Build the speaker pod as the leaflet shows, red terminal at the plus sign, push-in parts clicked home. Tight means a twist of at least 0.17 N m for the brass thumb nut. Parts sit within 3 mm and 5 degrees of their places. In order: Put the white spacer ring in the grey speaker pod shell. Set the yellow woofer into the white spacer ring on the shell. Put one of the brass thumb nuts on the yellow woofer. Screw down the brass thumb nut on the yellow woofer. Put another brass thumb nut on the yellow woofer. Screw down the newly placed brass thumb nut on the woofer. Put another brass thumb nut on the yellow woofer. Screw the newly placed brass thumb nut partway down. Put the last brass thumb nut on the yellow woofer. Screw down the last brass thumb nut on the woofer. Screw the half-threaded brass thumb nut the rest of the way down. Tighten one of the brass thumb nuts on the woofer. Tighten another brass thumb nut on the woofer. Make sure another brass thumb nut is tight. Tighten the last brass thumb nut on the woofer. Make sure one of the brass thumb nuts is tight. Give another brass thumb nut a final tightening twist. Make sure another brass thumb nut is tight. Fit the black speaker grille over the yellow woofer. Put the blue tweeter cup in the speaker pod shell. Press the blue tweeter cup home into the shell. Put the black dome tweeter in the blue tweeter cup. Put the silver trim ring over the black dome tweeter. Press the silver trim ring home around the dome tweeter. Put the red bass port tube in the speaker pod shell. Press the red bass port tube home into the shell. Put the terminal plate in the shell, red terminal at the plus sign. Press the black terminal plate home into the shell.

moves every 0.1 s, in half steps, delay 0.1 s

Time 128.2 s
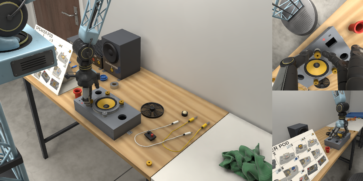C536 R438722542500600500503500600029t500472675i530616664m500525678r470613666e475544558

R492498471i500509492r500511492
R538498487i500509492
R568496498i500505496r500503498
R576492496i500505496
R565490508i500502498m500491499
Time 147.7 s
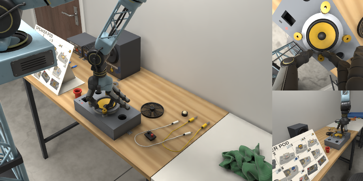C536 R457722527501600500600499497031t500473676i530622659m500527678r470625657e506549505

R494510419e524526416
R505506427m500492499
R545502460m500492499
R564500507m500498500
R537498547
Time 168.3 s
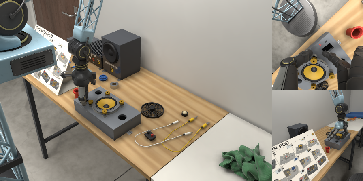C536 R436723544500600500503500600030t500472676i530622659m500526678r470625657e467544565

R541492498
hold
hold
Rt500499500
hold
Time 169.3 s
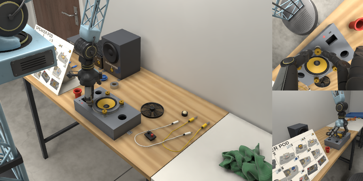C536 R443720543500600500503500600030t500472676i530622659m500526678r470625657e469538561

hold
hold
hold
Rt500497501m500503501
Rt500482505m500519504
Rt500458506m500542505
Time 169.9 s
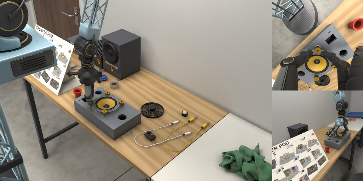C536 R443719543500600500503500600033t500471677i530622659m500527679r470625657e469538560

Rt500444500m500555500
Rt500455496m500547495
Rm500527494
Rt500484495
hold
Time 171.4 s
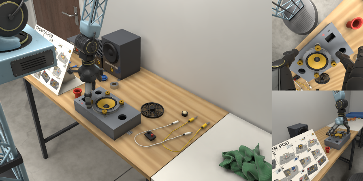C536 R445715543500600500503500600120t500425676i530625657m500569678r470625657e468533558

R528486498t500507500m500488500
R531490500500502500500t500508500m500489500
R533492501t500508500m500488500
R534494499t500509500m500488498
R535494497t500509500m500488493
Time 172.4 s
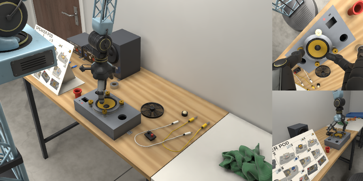C536 R461712543500600500505500600062t500447676i530625657m500533661r470625657e474527549

R532504498t500511487m500494499
R534504499t500511484m500495500
R536506500t500510488m500496500
R534506499500502500500t500509494
R532508498t500507498
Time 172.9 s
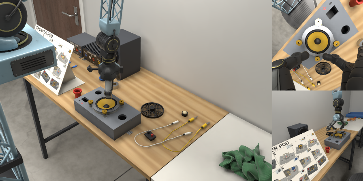C536 R469713543500600500505500600035t500465658i530625657m500524660r470625657e477528545

R532510498t500506500m500499500
R530512497t500505501
R531514500t500501501
R529514501501502498500t500506498i500497503m500490496r500498502
R524516501t500501500i500501500m500499500r500500499
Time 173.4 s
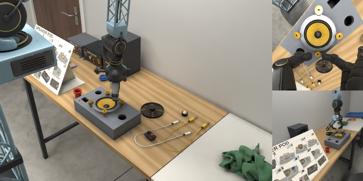C536 R477716543500600500506500600027t500472658i530625657m500522660r470625657e481531543

R518516500t500501500
R514516498t500502501i500501499m500505502
R512514499500500500500r500503497
R506512501r500503497
R502512501i500502498r500503497
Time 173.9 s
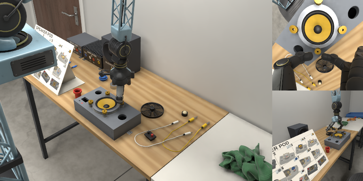C536 R481720542500600500507500600023t500475658i530623659m500522660r470620661e483535542

R500508500
R501506498r500503497
Rr500503497
Rr500503497
Rr500503497
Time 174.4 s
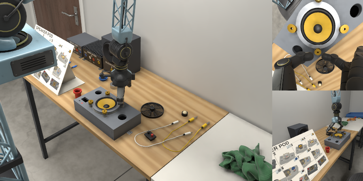C536 R482721542500600500507500600023t500476658i530623659m500522660r470617664e484536542

hold
Rr500505496
R499504502r500506495
R498512504
R498518504r500505496
R499518502r500505496
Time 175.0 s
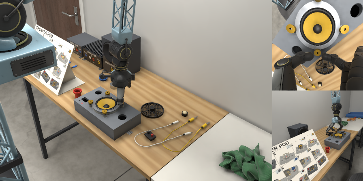C536 R481723543500600500507500600023t500476658i530623659m500522660r470619662e484538543

R500514500t500503500i500502498m500497500r500505495
R498510499t500505500m500495500r500503497
Rm500495500
Rt500499500m500495500
Rt500504497i500502498m500492496r500503497
Rt500513492i500499501m500479487r500500499
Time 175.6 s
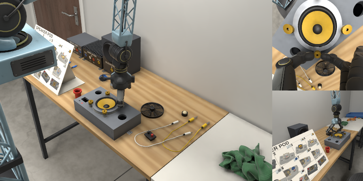C536 R481725543500600500507500600017t500477658i530622660m500518660r470621660e485540544

Rt500512494i500497502m500483490r500498501
Rt500513493i500497503m500481489r500498501
R500500500i500497502
R500500500500506500500t500514493i500494504m500480489r500502498
R500502500500530500500m500479488
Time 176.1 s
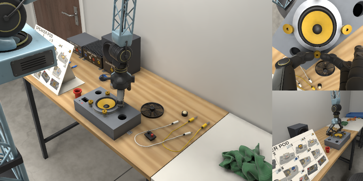C536 R481725543500600500508500600017t500478658i530616664m500518660r470612667e485540544

R502504501500558500500t500515492i500494504m500478487r500504497
R502506501502576501500i500494504r500504497
R502504501502580501500t500515491m500477486
R502504501502580501500
R502504501500580500500t500516491i500498502m500476485r500503498
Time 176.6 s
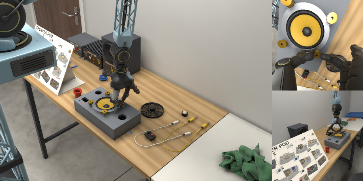C536 R481726543500600501561500579017t500478658i530609669m500518660r470612667e488540539

R501504503500580500500e522508469
R501504503499580502500t500517490i500498501m500474484r500502498
R501504503501580503500i500499500m500474483
R502504501502580501500
R503504499502582501500t500519489i500498501m500473483r500502498
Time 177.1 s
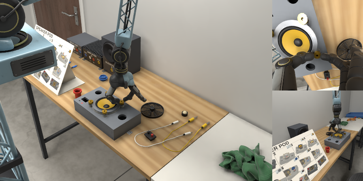C536 R481726543500600501597500524016t500478658i530607670m500518660r470609669e493541532

R503504499502576501500
R503504499500552500500t500519488m500472481r500504497
hold
Rt500520487i500498501m500470480
hold
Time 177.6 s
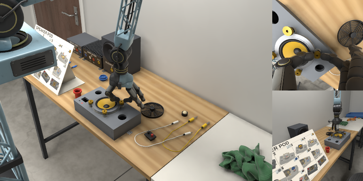C536 R481726542500600501599500489017t500478658i530604671m500518660r470608670e496542526

Rt500521487i500498501m500469479r500504497
R502504501500520500500
R502504501500550500500t500522486i500498501m500468478
R502502501500560500500
R501502498500538500500t500523485i500498501m500467477r500503498
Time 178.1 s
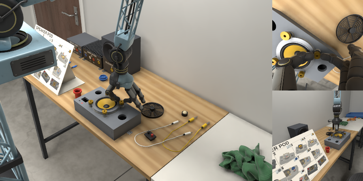C536 R482726543500600501594500465016t500478659i530602673m500518660r470608670e498543522

hold
Ri500498501m500466476
hold
Rt500519488m500472482r500501499
Rt500507496i500501500m500490495r500501500
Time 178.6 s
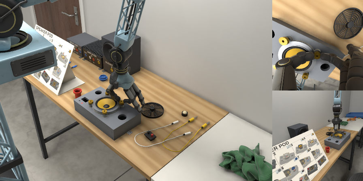C536 R482726543500600502592500461016t500478659i530600673m500518660r470609670e499543521

Rt500499500m500500501r500501500
R498500499m500501500r500501499
Rt500499500
Rt500498500m500502500
Rt500496500m500504500
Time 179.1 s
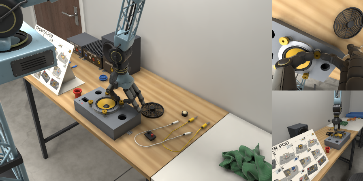C536 R481726542501600501592500460018t500477658i530602673m500519660r470605672e499543520

Rm500504500
Rt500498500i500505497r500508495
Ri500514491r500511493
R500492500t500501500i500516490r500516488
R500478500500498500500i500516489r500511491
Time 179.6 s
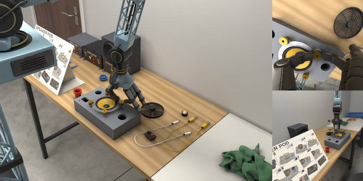C536 R481725542500600501592500460025t500474658i530613666m500522660r470613666e499543520

R491464500500478500500i500510492r500509493
R478460500500448500500i500506495r500507494
R466466501501422498500i500504496
R462476501499410497500i500504496
R461484498498408499500
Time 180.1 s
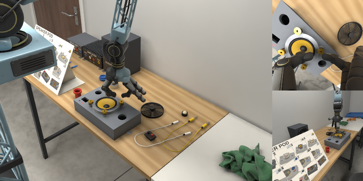C536 R476717543501600502600499505024t500475658i530621660m500522660r470624657e492534527

R462486501498408499500
R462490501498408499500i500503497
R462492499501408498500e467492544
R461496498500408500500e470496541
R462496499498408499500i500503497e467496544
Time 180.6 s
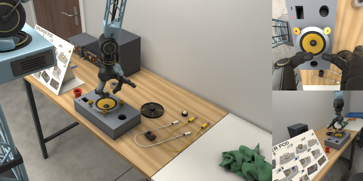C536 R467715543500600502565499576024t500475658i530620661m500522660r470624657e483530539

R462498499498408499500e461498552
R462498501501408498500i500503497
R462500501500410500500i500503497
R462502499498410499500i500503497
R463504502498408499500i500503497
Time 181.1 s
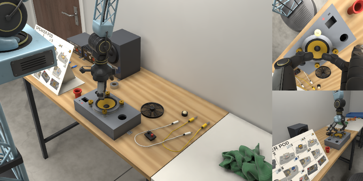C536 R457714543500600501490499600024t500475658i530617664m500522660r470624657e473530552

R461504503500408500500
R462506501500408500500i500505496
R463510497500410500500e439518563
R462514501501410498500e433524567
R462518501501410498500i500505496e425530570
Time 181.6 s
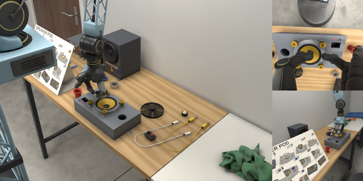C536 R448716544500600501421499562024t500475658i530620661m500522660r470625657e458534567

R467524499498420499500i500505496e429536565
R476528499498442499500e445540553
R488524501500468500500e467532535
R496514500500488500500e485518517
Ri500502498
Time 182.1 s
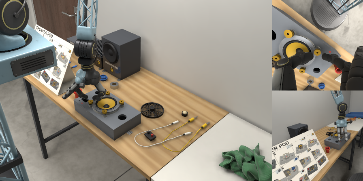C536 R442722544500600500402500522024t500475658i530623659m500522660r470625657e447542578

R498500499500500500500
hold
R500502500
R502506501i500503497
R502512501
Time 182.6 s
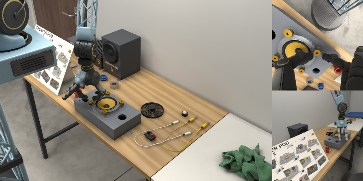C536 R442722544500600500402500521024t500475658i530623659m500522660r470625657e447542579

R500516500
R500516500t500502500i500502498m500498500
R500510500t500505500m500495500
R500504500m500495500
R500502500t500504500m500495500
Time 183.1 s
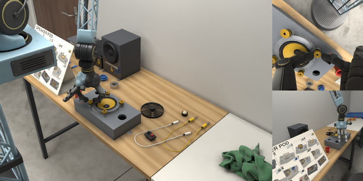C536 R442725544500600500402500522017t500478658i530622660m500519660r470625657e447546580

Rt500499500m500495500
Rt500508495i500501499m500485492r500497502
Rt500510494i500499501m500483490r500495505
Rt500511494i500498502m500484491r500493506
Ri500498502m500483491r500492506
Rt500511494i500498502m500482490r500495504
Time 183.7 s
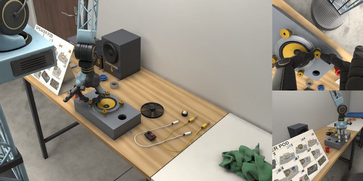C536 R442725544500600500402500521016t500478658i530619662m500518661r470617663e447546580

R500502500500516500500t500512494r500496503
R500504500500546500500t500512493i500498501m500481489r500496503
R502506501500570500500
R501506503500578500500t500513492i500498501m500480488
R501506503501580503500i500495504m500479488r500498501
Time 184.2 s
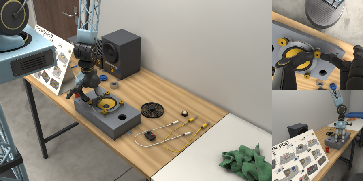C536 R442725544500600500418500557016t500478658i530616664m500518660r470612667e454545576

R501504503501580503500t500514492i500493505m500478487r500498501
R501504503502580501500t500515492r500497501
R501504503500580500500i500498501m500477487r500498501e555506458
R501504503500580500500t500516492i500498501m500477486r500498501
R501504503501580503500
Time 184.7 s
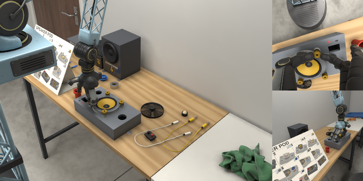C536 R443725544500600500472500596016t500478658i530609669m500517660r470608669e467545566

R500504504502564501500t500517491i500497501m500475485
R500504504502536501500i500498501m500475484r500498501
hold
Rt500518490i500499501m500474483r500498501
hold
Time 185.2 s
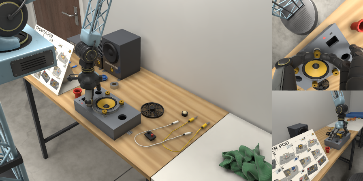C536 R443725544500600501500499600016t500478658i530607670m500517660r470606670e472545561

R498504504502504501500t500519489i500498501m500472482r500498501
R500504504502524501500
R500504504500542500500t500520489i500498501m500471481r500498502
R500504504500536500500
R500504504502518501500t500521488i500498501m500470479r500498501
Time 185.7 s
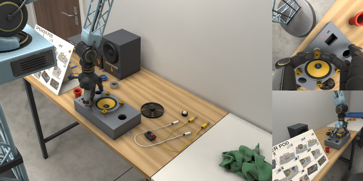C536 R443725544500600501519500598016t500478658i530604671m500517660r470605671e475546558

R498504504502506501500
Rt500521487m500469478r500498501
hold
Rt500512494m500482490
Rt500501500m500499500r500500499
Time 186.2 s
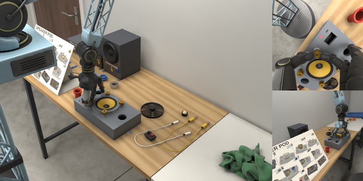C536 R443725544499600501521499598016t500478658i530603672m500517660r470602673e476546557

R498502504t500499500m500501500r500501499
Rt500499500
Rt500499500m500502500r500501500
Rt500499500m500502500
Rt500496500m500504500
Rt500496500
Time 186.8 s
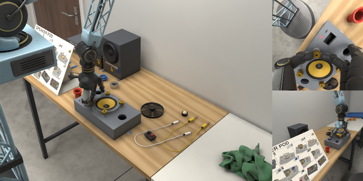C536 R443726544499600501521499598021t500475658i530603672m500519660r470603672e477546557

Rt500496500
Rt500499500i500508495m500502500r500508495
R500498500t500502500i500513492m500501500r500514491
R500488500500498500500t500503500i500517489r500515490
R500478500500490500500i500513490r500512491
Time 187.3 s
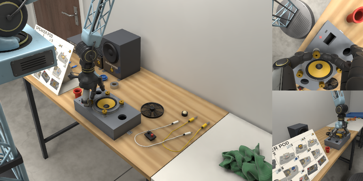C536 R443725544499600501521499598025t500474658i530615665m500522661r470615665e476545557

R501476498500464500500i500509493r500509493
R499484497501436498500r500506495
R498492499501418498500r500504497
R500496500499416497500i500501499e446490545
R501496498499416497500
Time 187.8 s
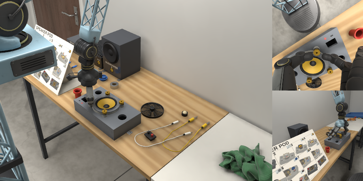C536 R442721544499600501470499595024t500475658i530624657m500522661r470625657e467540564

R501496498499416497500
R498498499500416500500
R498500499498418499500i500502498
R499502497498418499500
R501502498501420498500
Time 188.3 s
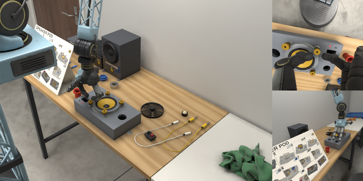C536 R442721544499600500414500550024t500475658i530623659m500522661r470625657e453540574

R500504500501436498500i500503497
R501504498500456500500
R501504498498478499500
hold
hold
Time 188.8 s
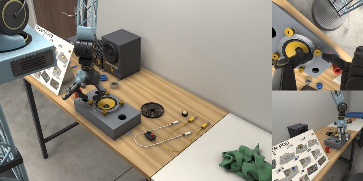C536 R442722544500600500402500517024t500475658i530622659m500522661r470625657e446542579

hold
R500506500
R500514500
R499518502
R499516502t500502500i500502498m500498500
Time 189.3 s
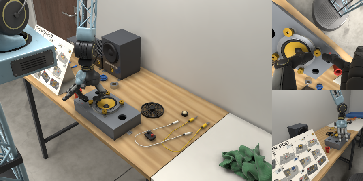C536 R442724544500600500402500518024t500475658i530622659m500522661r470625657e446544580

R500510500t500505500m500494500
hold
Rt500504500m500494500
Rt500499499m500499499
Rt500509494i500501499m500484490r500498502
Rt500519488i500498502m500470479r500495505
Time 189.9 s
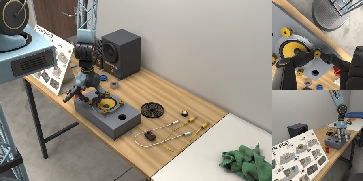C536 R442725544500600500402500518016t500478658i530621660m500518660r470624657e446546581

Rt500526482i500494505m500461468r500491507
Ri500492506r500491507
Rt500527481i500492506m500459467r500492506
R500502500500510500500i500493505r500492505
R500504500500526500500i500493504r500492505e531502482
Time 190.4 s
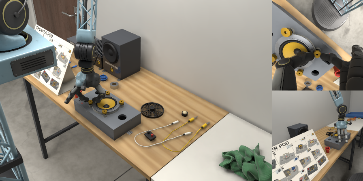C536 R442725544500600500402501520016t500478659i530611668m500518661r470612667e445546581

R500506500502540501500i500494504r500492505
R500506500501546503500i500495503r500492505
R500506500501538503500i500494503r500492505
R500506500499522502500i500496502r500493504
Ri500496502
